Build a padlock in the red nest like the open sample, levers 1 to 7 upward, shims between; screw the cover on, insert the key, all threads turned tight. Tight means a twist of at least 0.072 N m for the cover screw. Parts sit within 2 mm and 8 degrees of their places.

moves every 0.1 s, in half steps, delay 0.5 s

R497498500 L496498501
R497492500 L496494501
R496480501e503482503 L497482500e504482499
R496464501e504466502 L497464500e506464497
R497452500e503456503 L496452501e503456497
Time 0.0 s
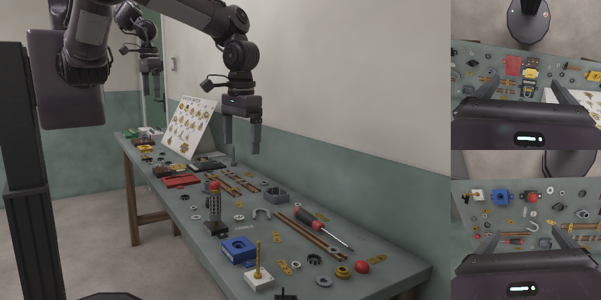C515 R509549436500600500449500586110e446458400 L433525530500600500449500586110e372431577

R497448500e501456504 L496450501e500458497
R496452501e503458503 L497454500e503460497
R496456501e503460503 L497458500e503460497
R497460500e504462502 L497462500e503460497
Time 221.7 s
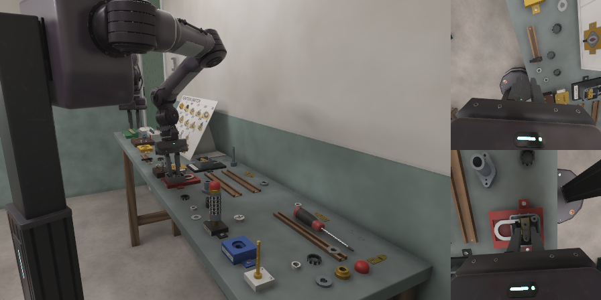C515 R451597521510597480411500454022e486486491 L399564584500600500599500510018e330477568

R516452482500502500500
R532454467501506499500e540462476 Le503500503
R555468448504510499500e562466458
R573486431504516499500e575482440
R583496422504520499500e577486427
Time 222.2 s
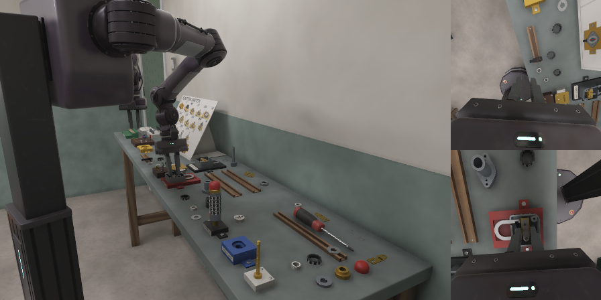C515 R452594521511597480411500454018e488484491 L399564584500600500599500510018e330477568

R584500420504522499500e573484420
R583500422504524496500
R581498423504526496500
R581500423506528497500
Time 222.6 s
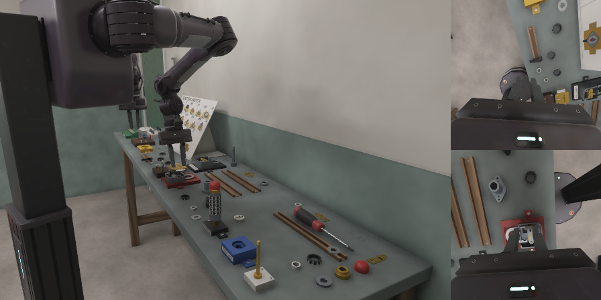C515 R461586512510598482409502459027e501477481 L399564584500600500599500510018e330477568

R583500424506530497500
R581500423506530497500e537508376
R581498423506532497500e528518366
R583498422506532497500e513518363
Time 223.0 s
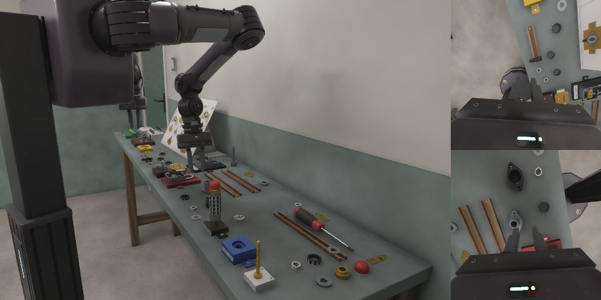C515 R479586495509598483403505476027e516474461 L400564584500600500599500510018e330477568

R583500424506532497500e499510371 Le507502504
R580502424506534497500e488518377
R581498426506534497500
R581500423507534499500
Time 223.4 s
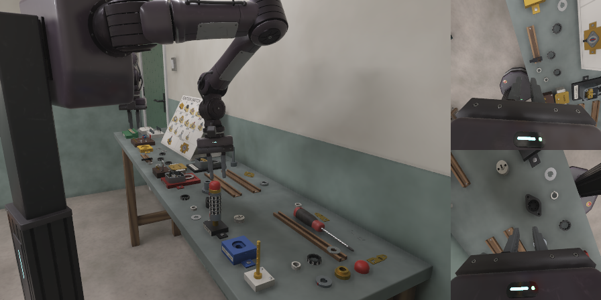C515 R497586479507599486400507500027e525475433 L399564584500600500599500510018e330478568

R581498426507534499500
R578500426504534499500
R581500426504532499500
R581498426504532499500
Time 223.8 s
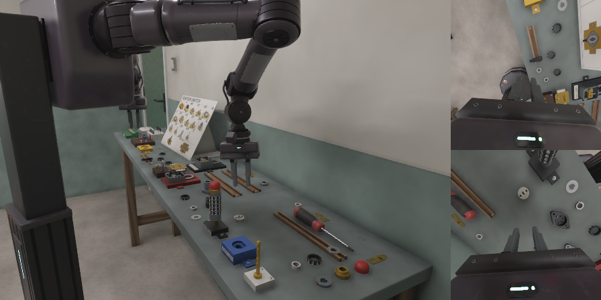C515 R513586464506599489403508522027e524478411 L400564584500600500599500510018e330478568

R581498426504532499500
R580500424506532500500
R580498424506530500500
R580498424503528500500
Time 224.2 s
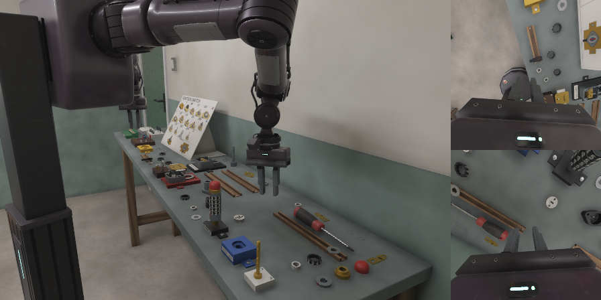C515 R531586448504600492412507547027e516479390 L400564583500600500599500510018e330478568

R581498426503526500500
R581498426503526500500
R580498427503524500500
R573504431503520500500
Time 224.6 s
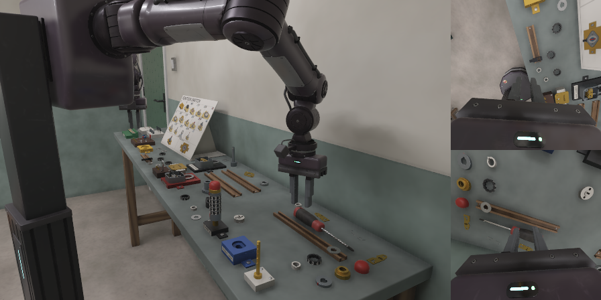C515 R550586431502600496426504567027e511480381 L400564584500600500599500510018e330478568

R564510439501516499500
R544524459501510499500e527512549
R523536478500506500500
R507532490499504499500
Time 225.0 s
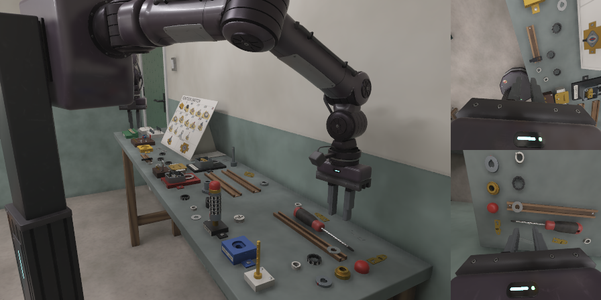C515 R568586414500600498442502581027e511481382 L400564584500600500599500510018e330478568

R499522496
hold
R497500500
hold
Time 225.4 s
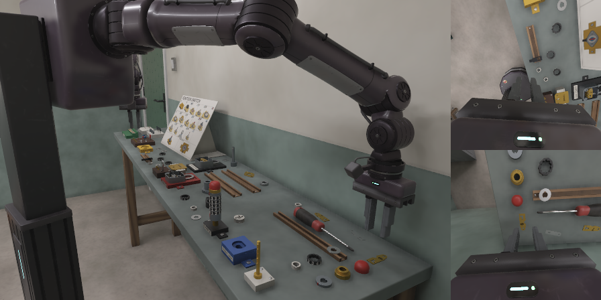C515 R582589401500600501452499588027e517483391 L400564583500600500599500510018e330478568

hold
hold
hold
R496496501
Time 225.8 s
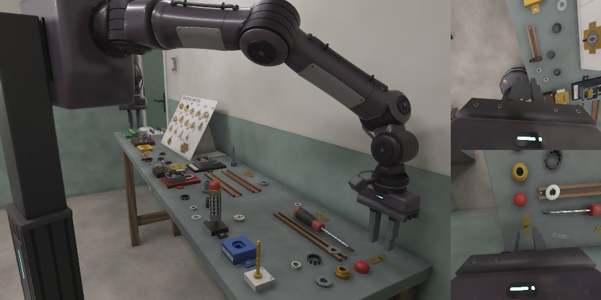C515 R584595400500600500454500589027e518486395 L400564583500600500599500510018e330478568

R494496503
hold
hold
hold
R497512500
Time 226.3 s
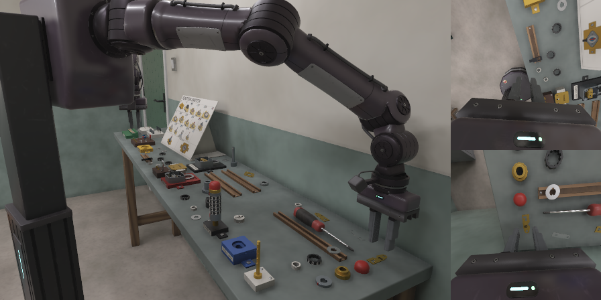C515 R584595400500600500454500589027e518486395 L400564584500600500599500510018e330478568

R497528503
R497534503
R499530501
R497522500
R497512500
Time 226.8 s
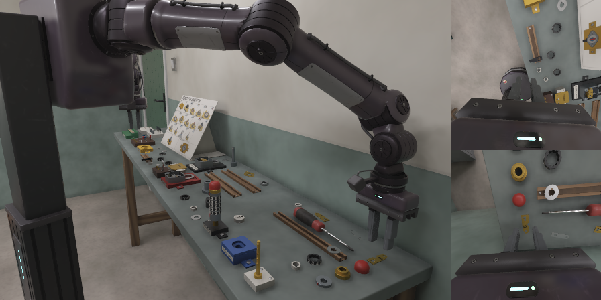C515 R583595401500600500454500589027e518485395 L400564583500600500599500510018e330478568

hold
hold
R497498500
hold
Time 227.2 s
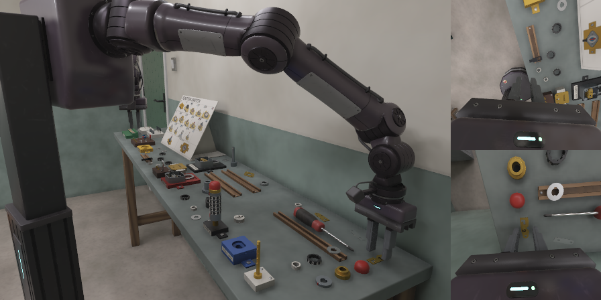C515 R583602401500600500454500589027e519490399 L400564584500600500599500510018e330478568

R497498500500502500486
hold
hold
hold
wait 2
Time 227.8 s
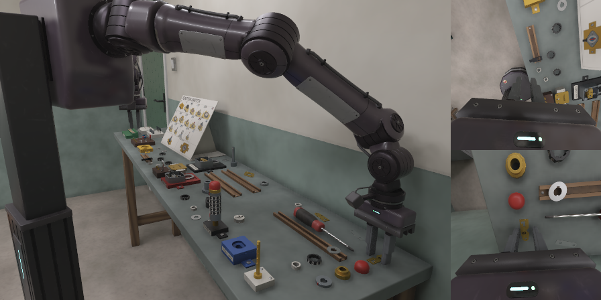C515 R583604401500600500454500589027e520491400 L400564583500600500599500510018e330478568

R497498500500500500495
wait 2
R497478500
R494458500
R487442507501498499500
R475434518500496500500
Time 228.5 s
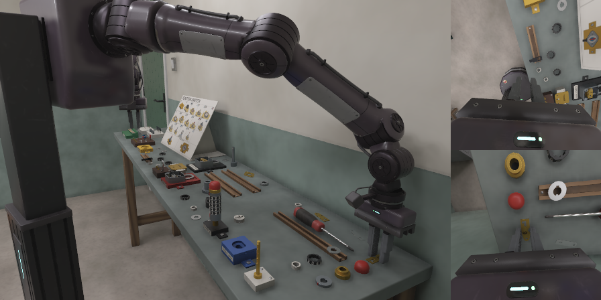C515 R583604401500600500455500589018e520491400 L400564583500600500599500510018e330478568

R455448537500492500500
R436472555500488500500
R423488567499482501500
R417494576500478500500
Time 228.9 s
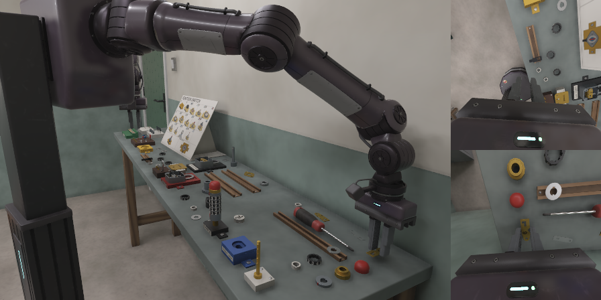C515 R583596402500600500454500589018e518486394 L400564584500600500599500510018e330478568

R413498577500476500500
R412500576500474500500
R413500574500472500500
R413498574499470501500
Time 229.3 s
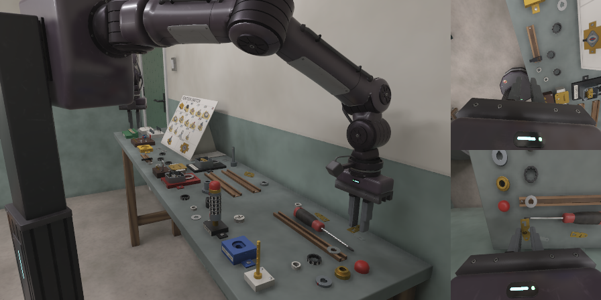C515 R570589413500600500446501584018e513481384 L400564583500600500599500510018e330478568

R415498573499470501500e518496525
R416500574500468500500e523496533
R416500574500468500500e527498540
R416498571499468501500
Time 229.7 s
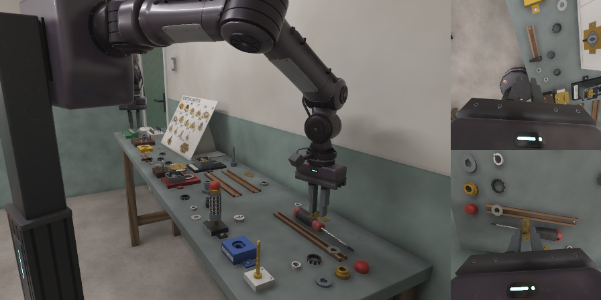C515 R552589430501600499430501572018e510481381 L400564584500600500599500510018e330478568

R417498573499466501500
R416500571499466501500
R416500571500466500500
R417498573500466500500e529502591
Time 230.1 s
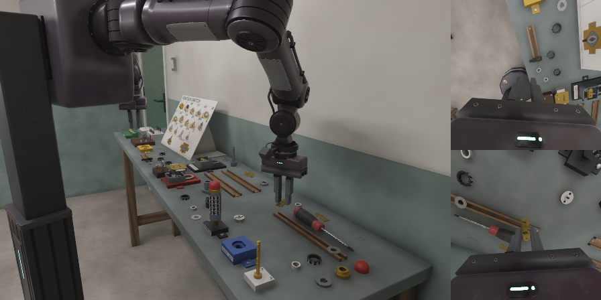C515 R535589445501600498417502555018e513481385 L400564584500600500599500510018e330477568

R417498573499466501500e526502603
R417498573499466501500e517506611
R416500571499466501500
R418500570499468501500
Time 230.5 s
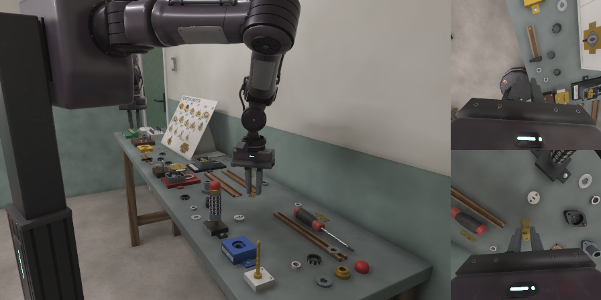C515 R515589463502600498404502529018e521482401 L400564584500600500599500510018e330478568

R419498571500468500500
R417498573500468500500e479510617
R417498573499472501500e467510617
R415498573499472501500e459510611
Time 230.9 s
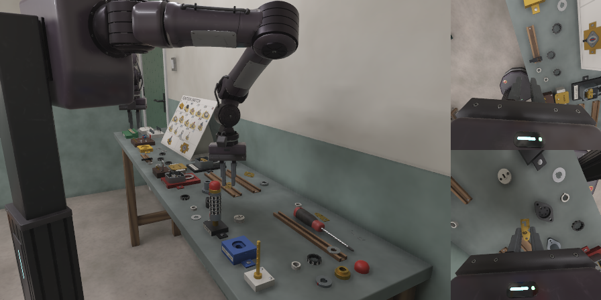C515 R497589480502600497400502502018e525483425 L400564584500600500599500510018e330478568

R415500573499474501500
R416500571500476500500
R422500566501480501500
R431500560501484501500
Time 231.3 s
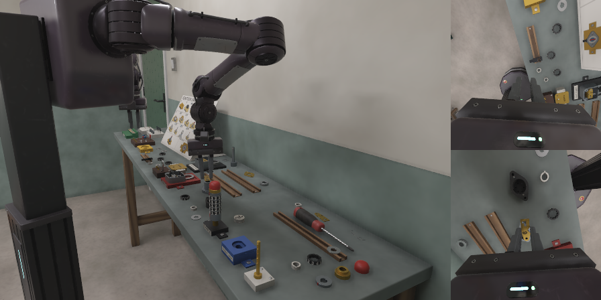C515 R479589496502600496402502479018e521486450 L399564584500600500599500510018e330478568

R445508547500488500500
R461516532500490500500e456508541
R481520515
R496518504501498501500
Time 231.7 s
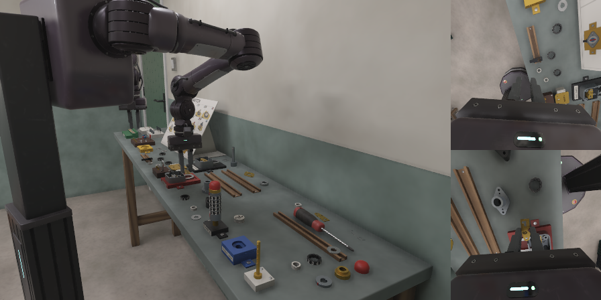C515 R460589513503600495408501461018e509489472 L399564584500600500599500510018e330478568

R500510497
hold
hold
hold
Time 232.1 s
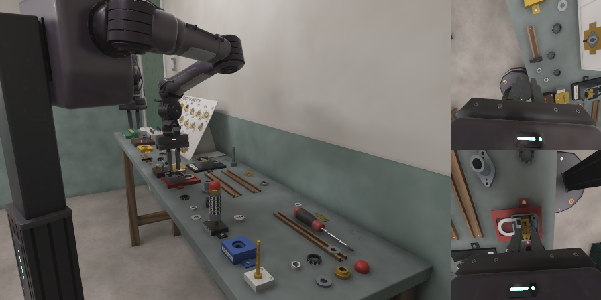C515 R451592521503600495411500455018e500491480 L399564584500600500599500510018e330478568

hold
hold
R503500494
hold
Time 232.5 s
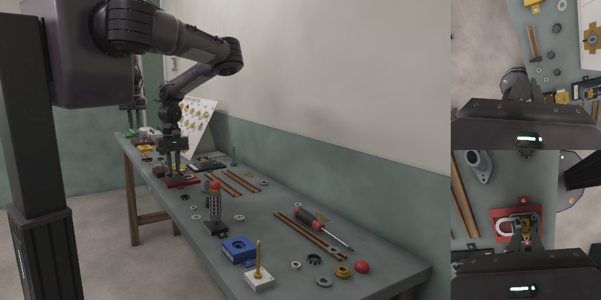C515 R451594521502600495411500455018e499492481 L400564584500600500599500510018e330478568

hold
R500498497
hold
hold
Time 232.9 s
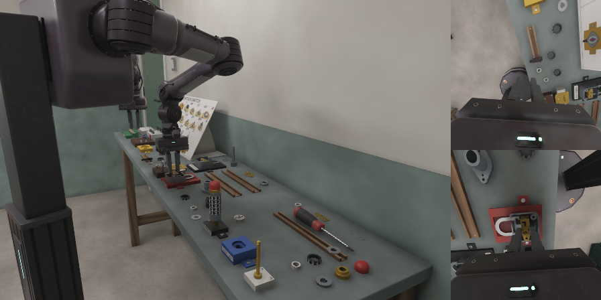C515 R451594521502600495411500455018e500492481 L399564584500600500599500510018e330478568

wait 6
R500506497
R500512497501500501500
R500510497
R500506497
R500502497
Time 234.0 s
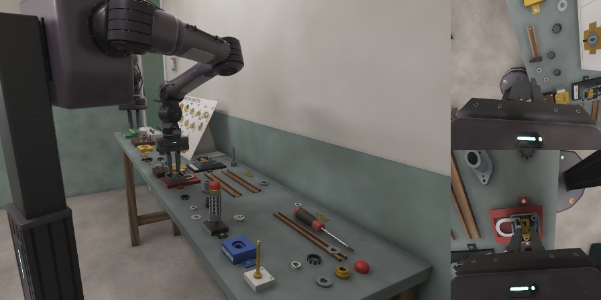C515 R451594521502600495411500455018e500492481 L399564584500600500599500510018e330478568

hold
hold
R500500497506500503500
R500504497508500503500
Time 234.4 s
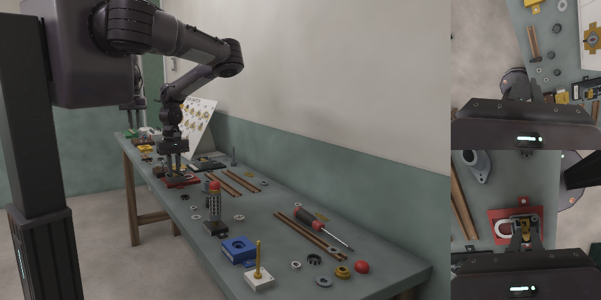C515 R451596521502600496411500455018e500494480 L399564584500600500599500510018e330478568

R500504497507500504500
R500502497
R500500497503500500500
hold
hold
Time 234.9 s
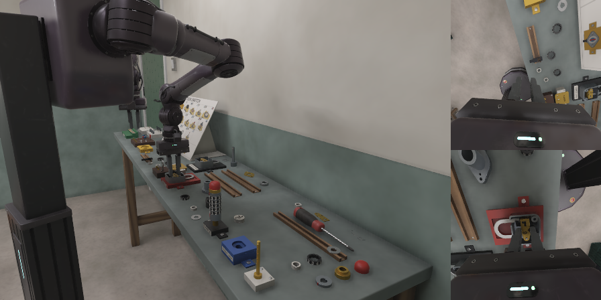C515 R451597521501600498411500454018e501494479 L399564584500600500599500510018e330478568

hold
R500500497500500500510
R500500497500500500505
hold
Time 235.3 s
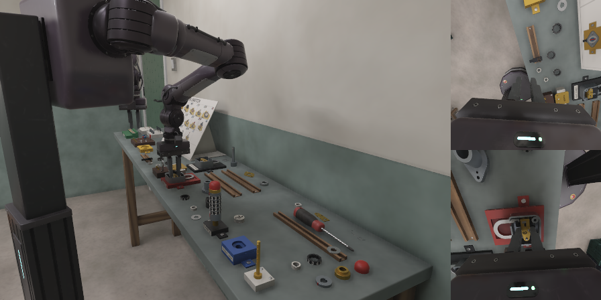C515 R451597521500600501411500454018e502494478 L399564584500600500599500510018e330478568

hold
hold
hold
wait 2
R502480496
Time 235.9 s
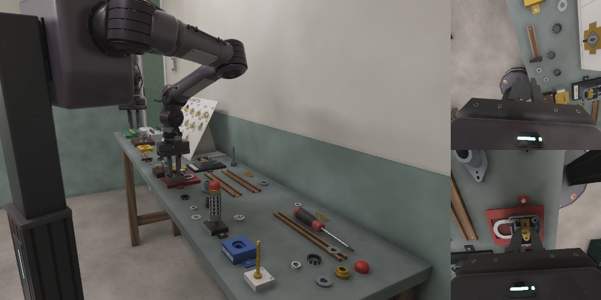C515 R451597521500600501411500454022e502495478 L399564584500600500599500510018e330478568

R506462494
R519456485503504500500
R536460474503510500500
R560474459506520497500e547476447
R579486450507530496500e554480429
R586496446510536496500e553492414
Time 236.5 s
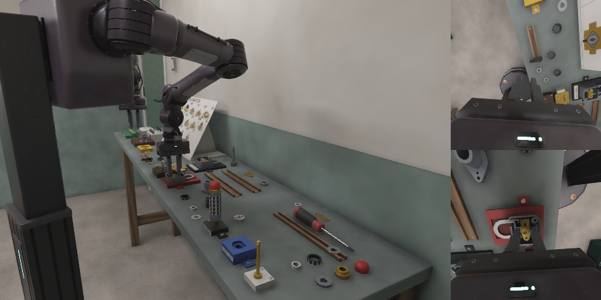C515 R451596521500600501411500454023e503494477 L399564584500600500599500510018e330478568

R586498446513540496500e548494405
R582498447514542498500e539492402
R580498451514544498500
R579498450516546499500
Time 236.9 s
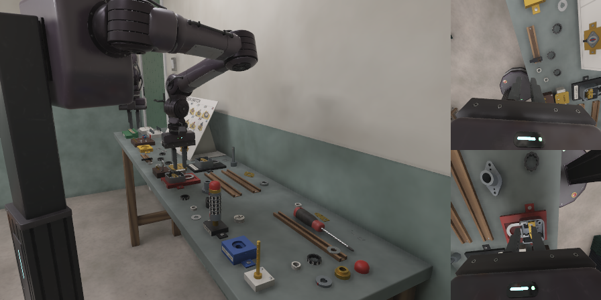C515 R459588516501600504407502462023e511488469 L399564584500600500599500510018e330478568

R579496450517548500500
R579498450517548500500
R578498451520546501500e494492387
R576498452521546502500e487490385
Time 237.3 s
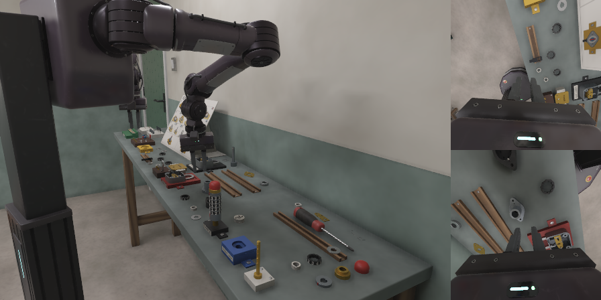C515 R481587503506599513400507496023e523486442 L399564584500600500599500510018e330478568

R579496453521546505500e475494389
R578496451521546508500e467494396
R578496451524546508500e460492406
R578498451524544508500
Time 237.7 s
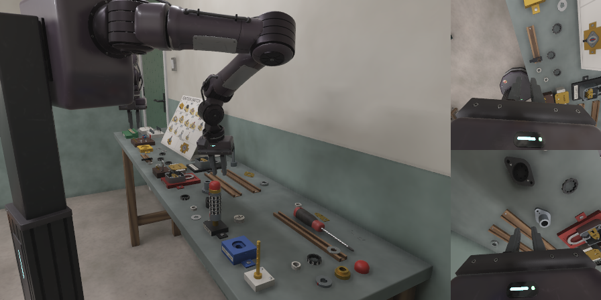C515 R496587494512597521404505529023e525486422 L399564584500600500599500510018e330478568

R580496451522540509500
R582496450521538510500
R582496450521536510500
R576496452520532509500
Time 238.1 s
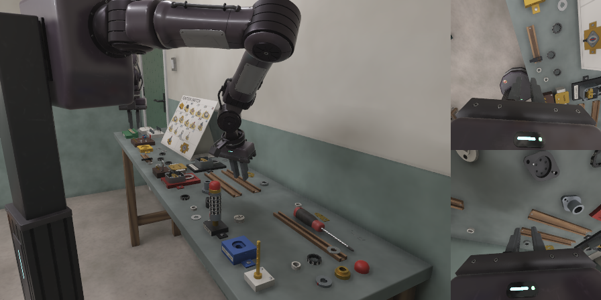C515 R516586482519593532424493564023e517484392 L399564584500600500599500510018e330478568

R570496455517526506500
R558498462511520506500
R545498469508514506500
R529496481506508503500
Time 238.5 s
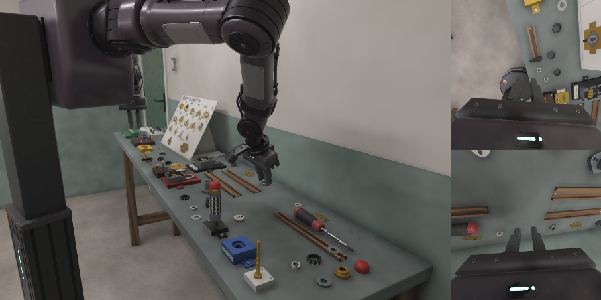C515 R532586472523589540445478580023e510482381 L400564584500600500599500510018e330478568

R517498489503504500500
R506498494
R500498497
hold
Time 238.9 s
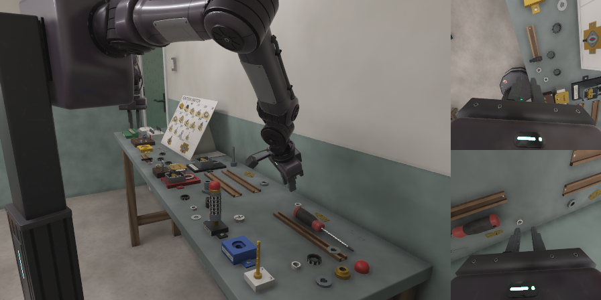C515 R549585462526585546465464587023e505481374 L400564584500600500599500510018e330478568

hold
hold
hold
R497500500
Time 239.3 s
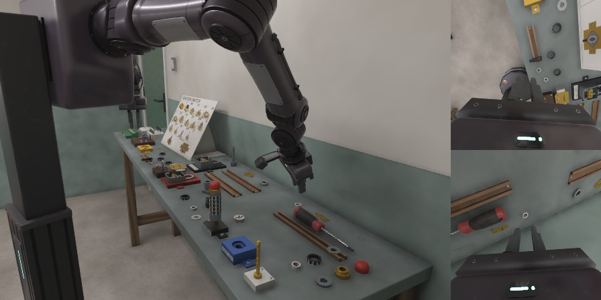C515 R552585460527584547468462587023e504481374 L400564584500600500599500510018e330478568

R496500501
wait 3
B499497500
B495487501
R499498496 B490473502
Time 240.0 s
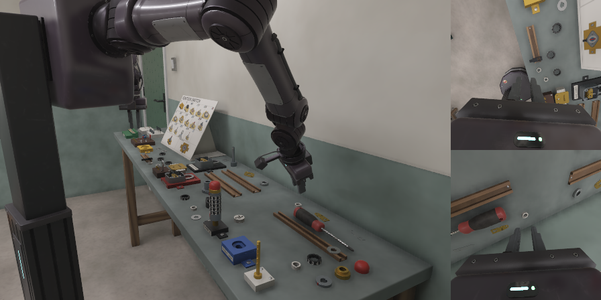C515 R552585460527584547468462587023e504481374 L400564584500600500599500510018e330478568

B486460503
B483453503
B482450503
B484453503
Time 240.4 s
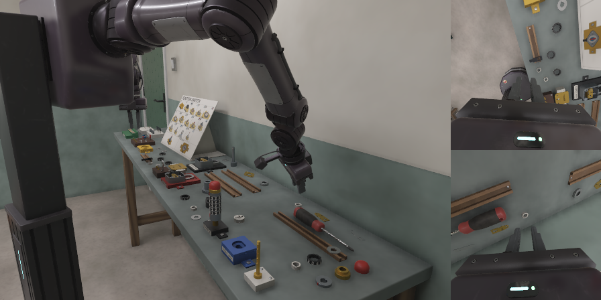C515 R552585460527584547468462587023e505481373 L400564583500600500599500510018e330478568

R496496507500500500500 B487461503
B490473503
B495487502
hold
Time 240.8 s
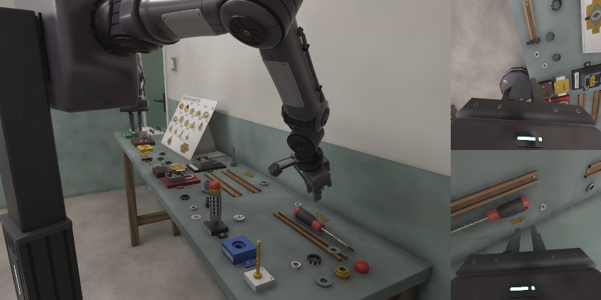C515 R562585440527584547467461586023e515481354 L409563562500600501599500511018e339478547

hold
hold
hold
hold
